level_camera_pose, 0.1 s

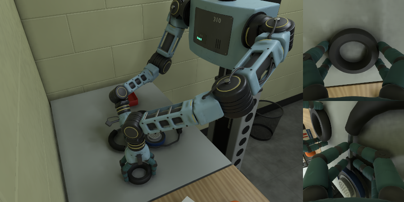R -94 688 700, 30 70 -65, -30 71 63, 0, tips 19 -15 131, 19 1 128, -19 6 129, -19 -19 131. L -68 686 553, 0 100 0, 97 0 26, 83, tips 18 49 131, 19 -50 131, -19 -50 131, -19 50 131. Base. Camera 705, -2 56 83, 100 3 0
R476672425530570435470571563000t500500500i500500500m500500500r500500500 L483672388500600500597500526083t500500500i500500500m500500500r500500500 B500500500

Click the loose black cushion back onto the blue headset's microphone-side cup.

R477673425530571436470571564000t500505499m501493497r501508498 L483672388500600500597500526068t500497501i500504500m500505501r500496500
